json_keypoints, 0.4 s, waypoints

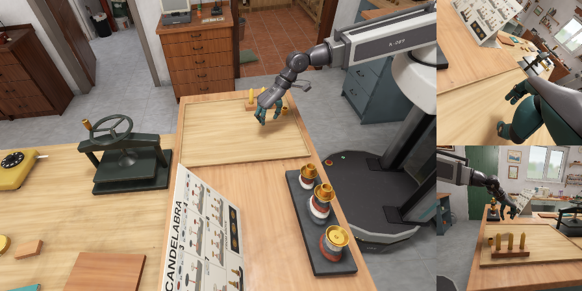R 617 174 907, 0 0 -100, 84 54 0, 45, tips 15 18 122, 24 78 123, 6 78 123, -9 31 78, -18 32 71. Base. Camera 650 913 1532, 17 -67 -72, -98 -15 -9
{"arm": {"points": [616.5, 174.2, 1026.8, 589.3, 156.5, 906.8, 643.9, 192.0, 906.9], "thumb": [14.8, 17.7, 121.6], "index": [23.9, 77.8, 122.9], "middle": [6.4, 77.7, 123.0], "ring": [-9.1, 31.3, 78.1], "little": [-18.5, 32.1, 70.6]}, "base": [0.0, 0.0, 0.000]}

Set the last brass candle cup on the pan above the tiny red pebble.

{"arm": {"points": [590.7, 61.6, 1009.4, 575.3, 32.4, 889.5, 606.4, 90.0, 889.3], "thumb": [15.0, 17.8, 121.6], "index": [23.5, 77.9, 122.9], "middle": [6.3, 77.1, 122.9], "ring": [-9.2, 31.2, 77.4], "little": [-18.3, 32.7, 70.7]}, "base": [-0.2, 0.2, 0.000]}
